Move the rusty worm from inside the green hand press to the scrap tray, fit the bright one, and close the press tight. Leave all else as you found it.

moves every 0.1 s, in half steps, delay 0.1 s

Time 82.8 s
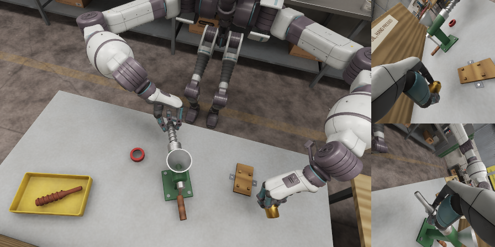C557 R500671357510589456597500522011t522538653i523583655m509555579e412647462 L586680290505596472598500518016t523467653i524417655m509444578e674623398

R507496473
R506496471
R507496473
R507496473e515492479
R504498478498500501500
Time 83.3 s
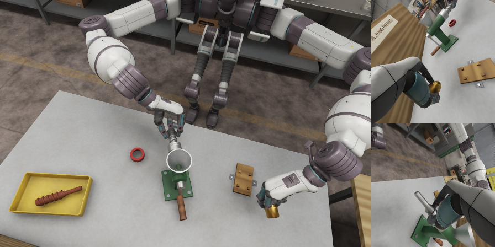C557 R501672349511589455597500523011t522538653i523583655m509555579e416648457 L586680290505596472598500518016t523467653i524417655m509444578e674623398

R503498482496500499500
R504500486494502500500
R503500489494502500500
R503500491496500499500
R502500491495500497500
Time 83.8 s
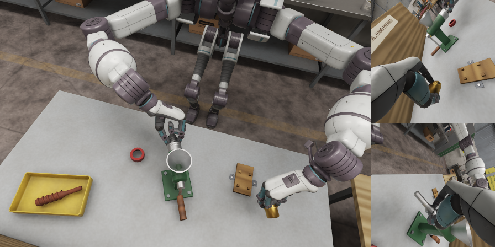C557 R502672344511587452597500523011t522538653i523583655m509555579e418648454 L586680290505596472598500518016t523467653i524417655m509444578e674624398

R502500493
R501500496t501525491m500501500
R501500496498500501500
hold
hold
